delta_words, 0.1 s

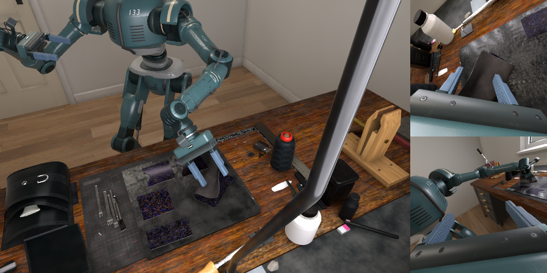R -523 390 961, 99 17 -1, -3 10 -99, 110. L 10 591 526, 51 70 -50, -81 59 0, 64. Camera 649, -1 64 76, 100 2 0

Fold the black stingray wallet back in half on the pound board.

R right 0 L left 5 up 1 near 5 tipaway 2 cw 12 tipright 8 open 1
